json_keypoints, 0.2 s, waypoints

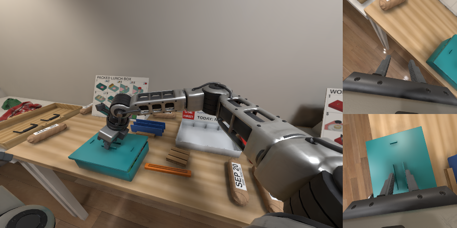R 544 -31 957, 37 31 -87, 68 -73 3, 31. L 587 266 1010, 52 -15 -84, -27 -96 0, 49. Base. Camera 116 -50 1291, 73 -47 -49, -54 -84 0
{"right": {"points": [499.4, -68.4, 1062.0, 526.9, -12.2, 956.5, 561.5, -49.3, 957.9]}, "left": {"points": [524.4, 283.7, 1110.1, 578.1, 232.8, 1009.5, 596.7, 299.0, 1009.5]}, "base": [0.0, 0.0, 0.000]}

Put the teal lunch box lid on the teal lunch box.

{"right": {"points": [500.9, -70.4, 1050.0, 539.3, -25.8, 944.9, 552.9, -40.5, 945.5]}, "left": {"points": [524.2, 284.0, 1110.2, 577.9, 233.1, 1009.6, 596.5, 299.2, 1009.6]}, "base": [0.1, 0.1, 0.000]}
